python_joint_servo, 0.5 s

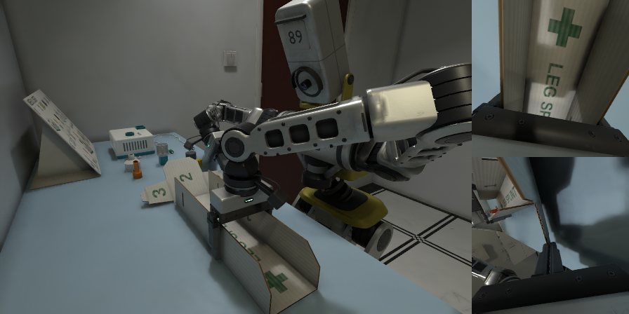R joints 128 87 -122 140 -51 54 -135, 278 -146 35, 3 76 -65, -4 -65 -76, 2. L joints 128 32 -124 105 -61 73 -35, 421 136 14, 0 -1 -100, 100 -6 0, 102. Torso joints 242. Base. Camera 664 487 344, -52 -79 -33, -83 55 0
right.servo_j([2.235, 1.517, -2.135, 2.437, -0.890, 0.940, -2.360])
right.gripper.move(0.002)
left.servo_j([2.234, 0.560, -2.161, 1.828, -1.063, 1.267, -0.604])
left.gripper.move(0.102)
torso.move(0.242)
base.move(0.000, 0.000, 0.000)

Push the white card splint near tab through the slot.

right.servo_j([2.229, 1.459, -2.103, 2.418, -0.865, 0.922, -1.726])
right.gripper.move(0.000)
left.servo_j([2.210, 0.556, -2.178, 1.836, -1.085, 1.237, -0.597])
left.gripper.move(0.093)
torso.move(0.241)
